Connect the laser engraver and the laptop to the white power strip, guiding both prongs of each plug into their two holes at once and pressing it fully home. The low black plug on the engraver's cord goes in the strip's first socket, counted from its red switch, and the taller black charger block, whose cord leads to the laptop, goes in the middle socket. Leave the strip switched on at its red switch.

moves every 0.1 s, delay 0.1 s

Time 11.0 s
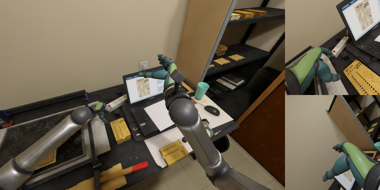C543 R505554351428508569566476571096t515488623i521606624m504606625r487607622l472604602e568626280 L440639355516597517519514403069t515494624i523411625m507409625r490460566l478461559e384608256

L501498458503516504500t500494500i500510500m500512500
L500498457503516503500t500497500i500505500m500505500e472480469
L500498457502516503500t500497500i500503500m500504500
L500498457502517504500t500501500i500501500m500501500
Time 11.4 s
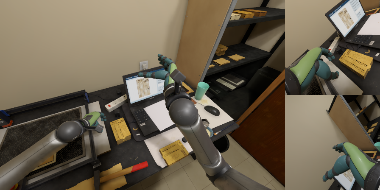C543 R505554351428508569566476571096t515488623i521606624m504606625r487607622l472604602e568626280 L441638337514597517494518402047t515485625i523423625m507423625r490460566l478461559e373602243

L500498457502516504500t500489498i500507499m500507498r500500499l500500499
L500498457502516504500t500498500i501500500m500501500r500500501l501500500
L501498457502517503500i500499500r500500501
L500498457502517503500m500497501l500500501
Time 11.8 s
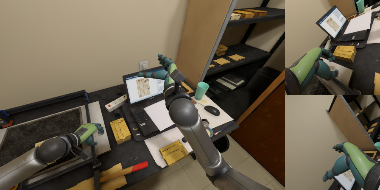C543 R505554351428508569566476571096t515488623i521606624m504606625r487607622l472604602e568626280 L441637318512598518469521407036t515479624i524427625m507427624r490460565l479461559e363591230

L500498458503516504500i500499500
L500498458503516504500
L501499458502516503500
L501501459502516503500
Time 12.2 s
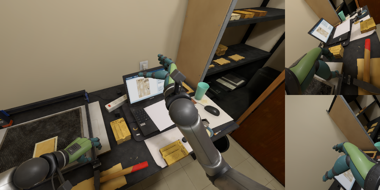C543 R505554351428508569566476571096t515488623i521606624m504606625r487607622l472604602e568626280 L441636299511598519446522419042t515482624i524425625m507424625r490460566l478461560e357576219

L502509465502516504500
L503518473502516505500
L504526483502515505500
L506530490501514504500
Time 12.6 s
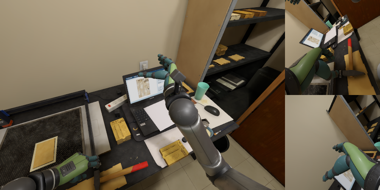C543 R505554351428508569566476571096t515488623i521606624m504606625r487607622l472604602e568626280 L442640284509598520426520435042t515482625i524425625m507424625r490460566l478461560e355566213

L506528494501511503500
L504522496501509503500
L502514497
L501505499500502501500
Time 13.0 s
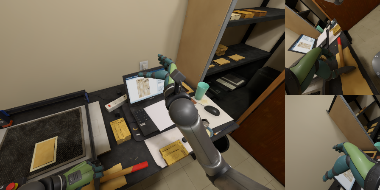C543 R505554351428509569566476571096t515488623i521606624m504606625r487607622l472604602e568626280 L444651280508598520415517450042t515482625i524425625m507424625r490460566l478461560e356573216

hold
hold
hold
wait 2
L498505503500503500500
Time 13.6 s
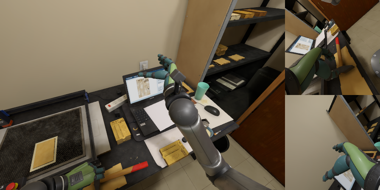C543 R505554351428508569566476571096t515488623i521606624m504606625r487607622l472604602e568626280 L444653280507598520414516451042t515482625i524425625m507424625r490460566l478461560e356574216

L496510507500506500500
L495514511500509500500
L494516512500511500500
L494516512500510500500
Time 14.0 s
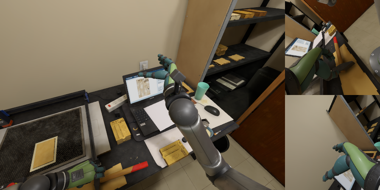C543 R505554351428509569566476571096t515488623i521606624m504606625r487607622l472604602e568626280 L443657282509598519410516459042t515482625i524425625m507424625r490460566l478461560e356575220

L495516509500508500500
L498517505500505500500
L499517502500503500500e503506510
L500511500500501500500
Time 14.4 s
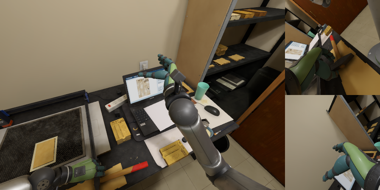C543 R505554351428509569566476571096t515488623i521606624m504606625r487607622l472604602e568626280 L441665286511598518406517470042t515482625i524425625m507424625r490460566l478461560e357576227

L499504501
hold
hold
Lt499498500i500502500m500503500
Lt499495500i500505500m500505500
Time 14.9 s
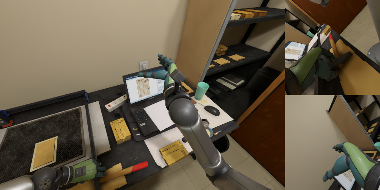C543 R505554351428508569566476571096t515488623i521606624m504606625r487607622l472604602e568626280 L441666287511598518406516471042t516481624i524425625m507424625r490460566l478461560e358577229

Lm500505500
Li500505500m500505500
Lt500496500i500505500m500505500
L501501499t500496500i500505500m500505500
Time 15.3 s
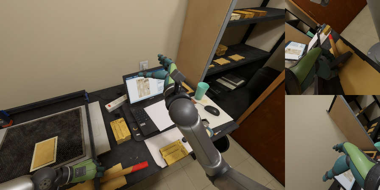C543 R505554351428509569566476571096t515488623i521606624m504606625r487607622l472604602e568626280 L441666287511598518406516471032t515477624i524430625m507430625r490460566l478461560e358577229

Lt500496500i500505500m500505500
Lt501496500i500505500m500505500
Lt501495500i500501500m500505500
Lt501499500i500501500m500501500
